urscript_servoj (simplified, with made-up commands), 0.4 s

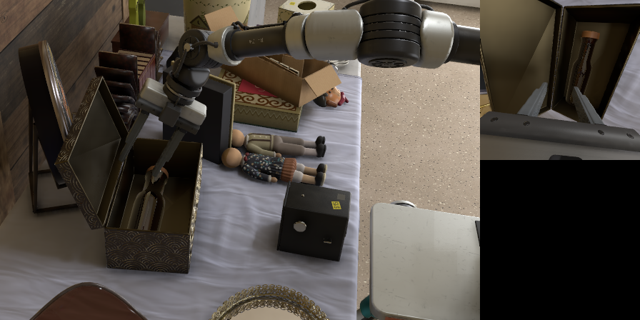R joints -25 76 -52 61 -99 -50 46, 777 71 177, 41 17 -90, -90 -10 -43, 61. Torso joints 287. Camera 463 1120 988, 9 -80 -59, -99 -16 7
servoj([-0.4425, 1.3255, -0.9074, 1.0582, -1.7279, -0.8759, 0.7984])
rq_move(133)
set_torso([0.287])

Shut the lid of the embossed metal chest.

servoj([-0.5854, 1.2576, -0.9817, 1.0684, -1.7214, -0.7019, 0.8994])
rq_move(145)
